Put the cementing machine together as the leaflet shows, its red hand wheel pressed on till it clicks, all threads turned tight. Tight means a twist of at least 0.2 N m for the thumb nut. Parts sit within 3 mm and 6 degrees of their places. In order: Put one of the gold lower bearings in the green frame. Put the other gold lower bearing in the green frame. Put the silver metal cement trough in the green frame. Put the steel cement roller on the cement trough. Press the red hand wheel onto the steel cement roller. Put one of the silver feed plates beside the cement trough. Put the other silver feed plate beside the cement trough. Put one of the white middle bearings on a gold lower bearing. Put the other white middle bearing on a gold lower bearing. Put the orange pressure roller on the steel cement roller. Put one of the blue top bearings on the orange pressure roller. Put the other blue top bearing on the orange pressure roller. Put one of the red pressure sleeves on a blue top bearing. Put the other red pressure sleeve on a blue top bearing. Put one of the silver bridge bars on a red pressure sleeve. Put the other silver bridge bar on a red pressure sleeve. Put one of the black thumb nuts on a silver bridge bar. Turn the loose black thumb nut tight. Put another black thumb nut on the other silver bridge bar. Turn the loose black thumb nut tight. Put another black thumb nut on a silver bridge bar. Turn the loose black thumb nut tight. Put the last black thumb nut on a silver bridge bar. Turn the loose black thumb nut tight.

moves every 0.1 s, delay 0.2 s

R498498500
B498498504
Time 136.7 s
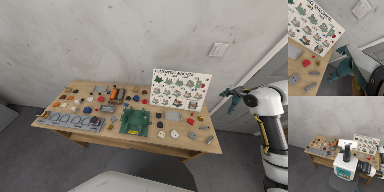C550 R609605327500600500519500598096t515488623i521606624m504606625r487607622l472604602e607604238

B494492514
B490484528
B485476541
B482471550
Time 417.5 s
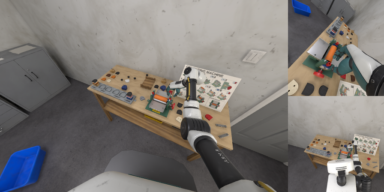C549 R553635373498600502410497544026t515526625i524568625m507567625r490540565l478539559e553602291

hold
hold
Rt499494501i499508502m499495497
R499498499t500482502i497521503m498482483
Rt500470500i494531500m499476463
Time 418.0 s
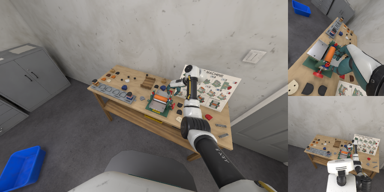C549 R553634373498600502410497544028t515525625i524569626m507566625r490540566l478539559e553602291

Rt500468497i494529496m501482459
Ri494518495m501496470
Rm501499486
Rm500500494
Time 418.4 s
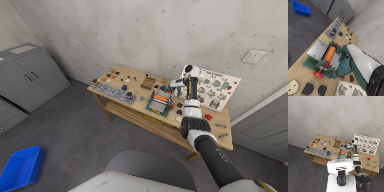C549 R553634373498600502410497544065t515492624i517601626m506543582r490540566l478539559e553602291

Rm500499496
hold
hold
R518506491500507500500t501504501i500499500
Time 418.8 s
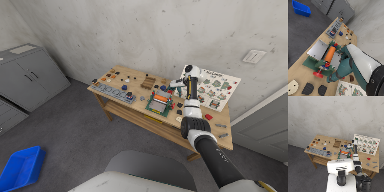C549 R553634373498600502410497544069t515488623i515601625m506543575r490540566l478539559e553602291

R538514482500514500500t501515501i500489500
R552520476499518500500t501517498
R552520475500519500500t500514495
R550519477500519500500t500511488i500492489
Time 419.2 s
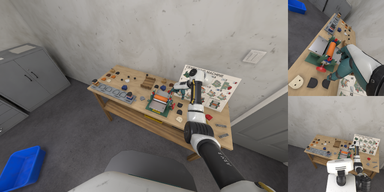C549 R565639368498600502418497557052t516501624i515591626m506543574r490540566l478539559e560609284

R549520477500519500500t500511485i500488482
R549519477499518500500t501512488i501489484
R549520477499518500500t501513493i501491491
R551520477499518499500t501508498i501493499
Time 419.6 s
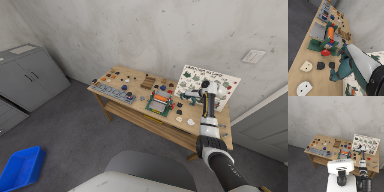C549 R584647360498600502434497575030t516516609i516578610m506543574r490540566l478539559e572615272

R551519477500519499500t500505498i501493498m500500499r500500499l501500499
R551519476500519499500t500500499i501496500m500501500r500499500l501500500
R549519476500518500500i501497500r500499500
R550519477500518500500t500499501r500500501
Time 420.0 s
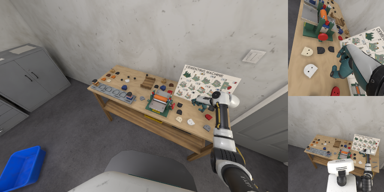C549 R604655351499600501455498589018t517524606i517570607m506543574r490540566l479539559e583617259

R550519477500519500500t500502500i500496499r500501500
R550519477500519499500t501512497i502488495m500500497r500501498l500500498
R550519477499519499500t500503499i500497499m500500499r500500499l500499500
R549519477499518499500t500499500i499503501m500500501
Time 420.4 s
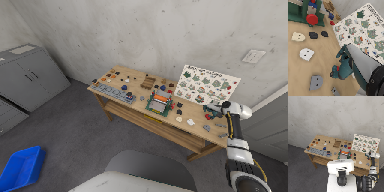C549 R624663342499600501478499598014t517526606i518565606m506544574r490540566l479539559e591615250

R548518478500518499500t500495502m500500502r500500501l500500501
R543516480500516499500
R536513483500513499500
R526509488500510499500i500501500
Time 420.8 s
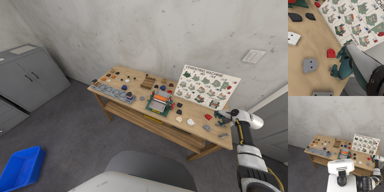C549 R642671334499600500502500600015t517526606i517568607m506544574r490540566l479539559e596613246

R518506491500507499500
R509502495500504499500
R504500497
hold
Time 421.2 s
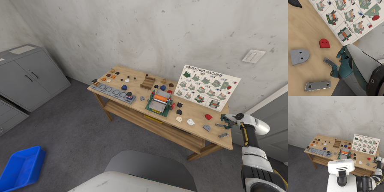C549 R651674330500600500512500599016t517525607i517569607m506544574r490540566l479539559e598611246

R499498499500500500500
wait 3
R498500500500501500500
R497502500500502500500
R497504500500503500500
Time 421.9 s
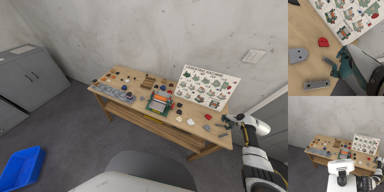C549 R651675330500600500513500599016t517525607i517569607m506544574r490540566l479539559e598611247

R497505499499503499500
R497505499
R497505499500502500500
R498504500
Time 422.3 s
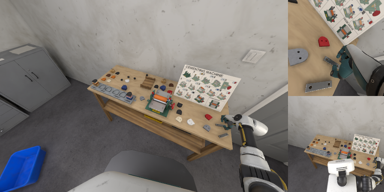C549 R651677330500600499517501599016t517525607i517569607m506544574r490540566l479539559e596612247

R498504500
R499504500
R499504499
R499504499
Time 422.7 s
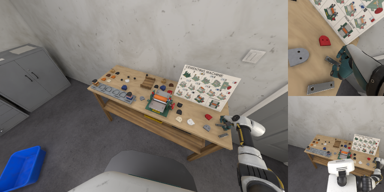C549 R650680330500600500518500598016t517525607i517569607m506544574r490540566l479539559e596612248

R498505499
R498504500
R499504500
R499503499
